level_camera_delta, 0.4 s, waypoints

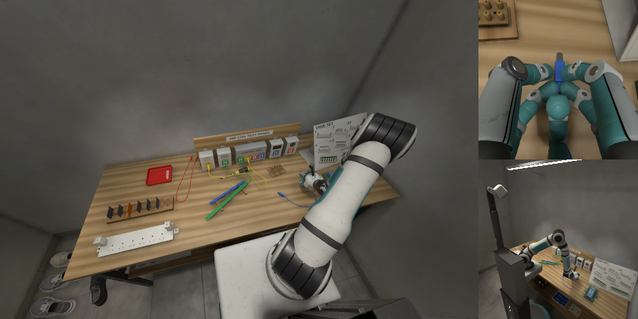R 391 819 573, -7 65 76, 77 52 -37, 19, tips 0 -23 147, 19 -7 147, 7 6 144, 12 -17 94, -6 -4 143. Base. Head -14 49. Camera 878, 0 75 66, 100 0 0

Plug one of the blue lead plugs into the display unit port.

R475484521494503529497t500500500i500500500m488491490r500500500l512507490 E500500
